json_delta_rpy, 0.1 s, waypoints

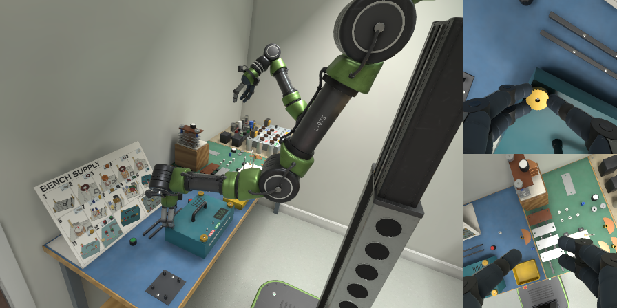R 534 -266 1243, 37 -4 -93, -26 -96 -6, 42, tips 0 -30 145, 12 29 147, -12 29 146. L 540 249 898, 0 1 -100, 38 -92 -1, 16, tips 0 16 145, 12 -17 146, -12 -16 147. Base. Camera 85 817 1556, 35 -82 -46, -90 -43 9

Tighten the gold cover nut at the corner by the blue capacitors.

{"right": {"grip": 0.32, "thumb": {"thumb_x": 0.0, "thumb_y": -0.2, "thumb_z": 0.0}, "index": {"index_x": 0.0, "index_y": -0.3, "index_z": 0.0}, "middle": {"middle_x": 0.0, "middle_y": -0.3, "middle_z": -0.2}}, "left": {"position": {"x": -1.6, "y": 0.2, "z": 0.2}, "rotation": {"roll": -0.6, "pitch": 0.1, "yaw": -49.6}, "grip": 0.01, "thumb": {"thumb_x": 0.0, "thumb_y": -10.4, "thumb_z": -3.8}, "index": {"index_x": 0.0, "index_y": 7.1, "index_z": -2.2}, "middle": {"middle_x": 0.0, "middle_y": 7.7, "middle_z": -2.3}}, "base": {"forward": 0.0, "left": -0.2, "turn_left": 0.0}}
